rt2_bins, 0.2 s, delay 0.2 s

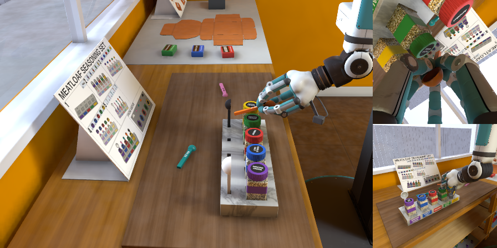R 432 275 162, 85 -6 -52, 50 -22 84, 5, tips 0 -11 145, 12 -4 146, 6 8 146, -6 8 146, -11 -4 146. Base. Camera 545 1164 660, 9 -84 -53, -100 -8 -4

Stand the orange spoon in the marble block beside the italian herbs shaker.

0 139 123 136 155 169 135 255 128 128 128 128 127 128 128 128 128 127 128 128 128 128 128 128 128 128
